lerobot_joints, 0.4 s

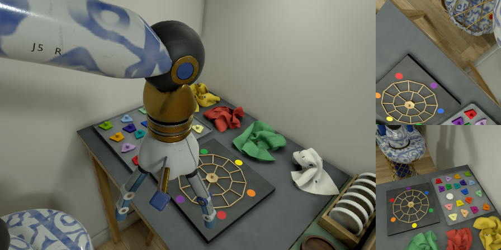R joints 0 -11 -32 121 -6 69 -120, 296 -179 244, 0 0 -100, 0 100 0, 142, tips 0 -82 147, 71 41 147, -71 41 147. Torso joints 482. Base. Camera 84 -334 611, 67 40 -62, 55 -83 6
{"j1.pos": 0.4, "j2.pos": -11.0, "j3.pos": -32.1, "j4.pos": 120.7, "j5.pos": -6.2, "j6.pos": 68.7, "j7.pos": -119.7, "grip.pos": 100, "thumb_x.pos": 0.0, "thumb_y.pos": -81.8, "thumb_z.pos": 146.7, "index_x.pos": 70.7, "index_y.pos": 40.8, "index_z.pos": 146.7, "middle_x.pos": -70.7, "middle_y.pos": 40.8, "middle_z.pos": 146.8, "t1.pos": 482.4, "forward.pos": 0.0, "left.pos": 0.0, "turn_left.pos": 0.0}

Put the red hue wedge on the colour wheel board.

{"j1.pos": 0.4, "j2.pos": -11.0, "j3.pos": -32.1, "j4.pos": 120.7, "j5.pos": -6.2, "j6.pos": 68.7, "j7.pos": -119.7, "grip.pos": 100, "thumb_x.pos": 0.0, "thumb_y.pos": -81.8, "thumb_z.pos": 146.7, "index_x.pos": 70.7, "index_y.pos": 40.8, "index_z.pos": 146.8, "middle_x.pos": -70.7, "middle_y.pos": 40.8, "middle_z.pos": 146.8, "t1.pos": 482.4, "forward.pos": 68.4, "left.pos": 38.7, "turn_left.pos": 0.0}
